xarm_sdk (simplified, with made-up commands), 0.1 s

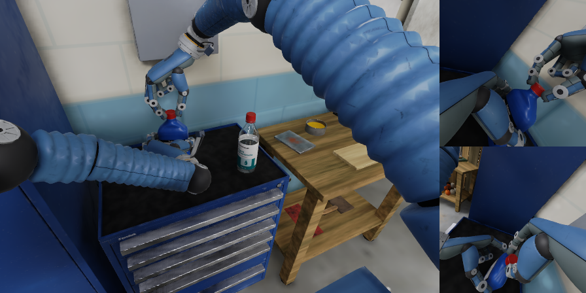R 861 -162 1193, 0 0 -100, 27 96 0, 28, tips 26 45 198, 42 97 200, 11 101 200, -19 69 90. L 859 -161 1066, 84 -45 -30, -47 -88 0, 108, tips 26 -8 198, 41 -142 200, 11 -141 200, -19 -69 90. Camera 107 -38 1563, 75 -32 -58, -39 -92 0
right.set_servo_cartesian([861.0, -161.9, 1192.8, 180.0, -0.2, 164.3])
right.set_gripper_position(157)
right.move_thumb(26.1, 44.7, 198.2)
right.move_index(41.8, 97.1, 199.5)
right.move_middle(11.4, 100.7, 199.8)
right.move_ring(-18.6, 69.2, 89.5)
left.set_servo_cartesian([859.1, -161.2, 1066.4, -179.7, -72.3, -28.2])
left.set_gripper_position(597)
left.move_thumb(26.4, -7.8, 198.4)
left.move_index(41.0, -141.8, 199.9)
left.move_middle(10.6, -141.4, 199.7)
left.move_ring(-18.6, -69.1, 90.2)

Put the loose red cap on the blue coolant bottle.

right.set_servo_cartesian([860.5, -161.2, 1189.0, 180.0, -0.3, 149.4])
right.set_gripper_position(73)
right.move_thumb(27.3, 66.2, 193.0)
right.move_index(40.6, 89.6, 196.6)
right.move_middle(10.6, 88.2, 195.1)
left.set_servo_cartesian([858.6, -161.3, 1067.4, -179.6, -72.4, -28.4])
left.set_gripper_position(515)
left.move_thumb(28.4, -29.8, 198.5)
left.move_index(40.6, -132.4, 200.1)
left.move_middle(10.8, -129.1, 198.6)
left.move_ring(-18.5, -68.7, 90.2)
